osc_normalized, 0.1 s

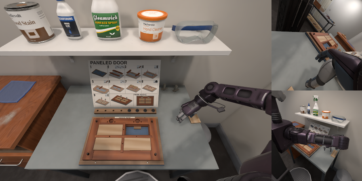R 369 -334 68, 0 0 -100, -18 98 1, 65, tips 13 0 105, 20 78 106, 5 78 105, -8 34 55, -18 33 50. Base. Camera 128 -17 620, 66 -11 -74, -17 -98 0

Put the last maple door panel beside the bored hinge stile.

[0.014, -0.120, -0.041, -0.006, -0.007, -0.090, -0.63, 0.000, 0.000, 0.000, 0.000, 0.000, 0.000, 0.000, 0.000, 0.000, 0.000, 0.000, 0.000, 0.000, 0.000, 0.000, 0.000, 0.000, 0.000]
